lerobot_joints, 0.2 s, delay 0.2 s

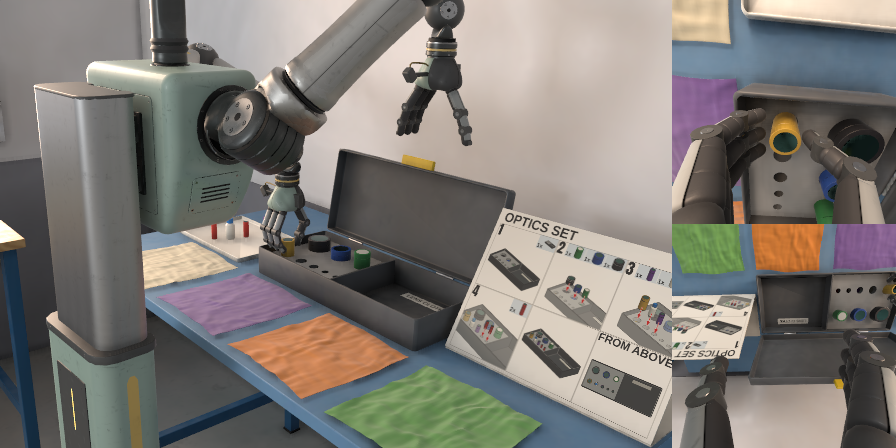R joints -32 146 52 99 -84 45 52, 502 -248 409, 0 0 -100, 0 100 0, 126, tips 0 -75 145, 23 74 147, 0 74 147, -23 74 147. L joints 102 34 -117 116 -67 0 -12, 449 152 83, 0 0 -100, 100 -5 0, 42, tips 0 30 145, 23 -29 147, 0 -29 147, -23 -28 147. Torso joints 786. Base. Camera -597 -1107 647, 66 69 -30, 73 -69 2
{"right_j1.pos": -32.0, "right_j2.pos": 146.5, "right_j3.pos": 51.9, "right_j4.pos": 99.3, "right_j5.pos": -83.9, "right_j6.pos": 44.7, "right_j7.pos": 51.9, "right_grip.pos": 100, "right_thumb_x.pos": 0.0, "right_thumb_y.pos": -75.3, "right_thumb_z.pos": 145.1, "right_index_x.pos": 23.0, "right_index_y.pos": 73.6, "right_index_z.pos": 146.7, "right_middle_x.pos": 0.0, "right_middle_y.pos": 73.6, "right_middle_z.pos": 146.7, "right_ring_x.pos": -23.0, "right_ring_y.pos": 73.6, "right_ring_z.pos": 146.7, "left_j1.pos": 102.1, "left_j2.pos": 33.6, "left_j3.pos": -116.7, "left_j4.pos": 116.5, "left_j5.pos": -67.5, "left_j6.pos": 0.3, "left_j7.pos": -12.2, "left_grip.pos": 33, "left_thumb_x.pos": 0.0, "left_thumb_y.pos": 30.4, "left_thumb_z.pos": 144.8, "left_index_x.pos": 23.0, "left_index_y.pos": -28.9, "left_index_z.pos": 146.7, "left_middle_x.pos": 0.0, "left_middle_y.pos": -29.0, "left_middle_z.pos": 146.5, "left_ring_x.pos": -23.0, "left_ring_y.pos": -28.3, "left_ring_z.pos": 146.6, "t1.pos": 786.0, "forward.pos": 0.0, "left.pos": 0.0, "turn_left.pos": 0.0}

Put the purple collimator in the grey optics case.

{"right_j1.pos": -32.0, "right_j2.pos": 146.5, "right_j3.pos": 51.9, "right_j4.pos": 99.3, "right_j5.pos": -83.9, "right_j6.pos": 44.7, "right_j7.pos": 51.9, "right_grip.pos": 100, "right_thumb_x.pos": 0.0, "right_thumb_y.pos": -75.3, "right_thumb_z.pos": 145.1, "right_index_x.pos": 23.0, "right_index_y.pos": 73.6, "right_index_z.pos": 146.8, "right_middle_x.pos": 0.0, "right_middle_y.pos": 73.6, "right_middle_z.pos": 146.8, "right_ring_x.pos": -23.0, "right_ring_y.pos": 73.6, "right_ring_z.pos": 146.8, "left_j1.pos": 106.3, "left_j2.pos": 35.2, "left_j3.pos": -114.1, "left_j4.pos": 118.5, "left_j5.pos": -70.8, "left_j6.pos": 4.8, "left_j7.pos": -11.6, "left_grip.pos": 29, "left_thumb_x.pos": 0.0, "left_thumb_y.pos": 26.1, "left_thumb_z.pos": 144.8, "left_index_x.pos": 23.0, "left_index_y.pos": -26.6, "left_index_z.pos": 146.7, "left_middle_x.pos": 0.0, "left_middle_y.pos": -26.6, "left_middle_z.pos": 146.5, "left_ring_x.pos": -23.0, "left_ring_y.pos": -26.1, "left_ring_z.pos": 146.6, "t1.pos": 786.0, "forward.pos": -0.1, "left.pos": 0.0, "turn_left.pos": 0.0}
